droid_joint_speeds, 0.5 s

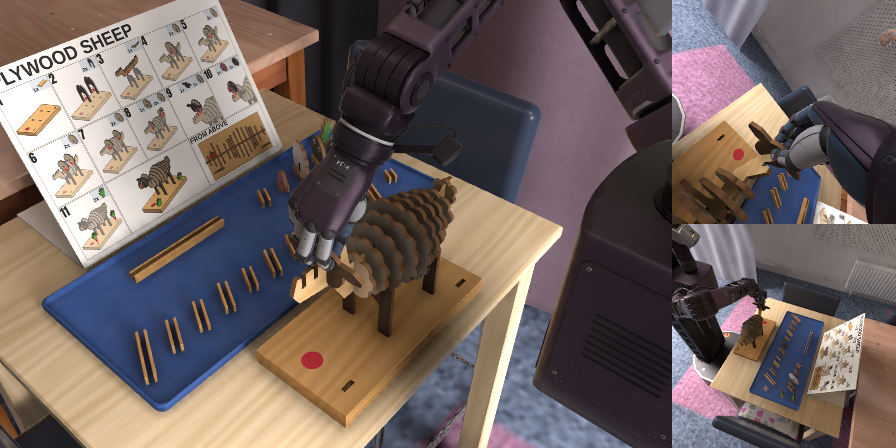R joints 128 19 -113 121 111 -33 -4, 354 87 209, 16 -7 -98, -8 99 -9, 6, tips 13 31 104, 18 50 103, 3 49 102, -8 34 55, -18 33 50. Torso joints 530. Base. Camera -8 492 712, 50 -57 -65, -75 -66 0

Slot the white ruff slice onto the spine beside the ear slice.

[0.00, 0.16, 0.07, -0.08, 0.09, -0.18, -0.14, 0.81, 0.000, -0.009, 0.000, 0.002, 0.005, 0.002, 0.003, 0.007, 0.005, 0.000, 0.000, 0.000, 0.000, 0.000, 0.000, 0.000, 0.000, 0.000, 0.000]
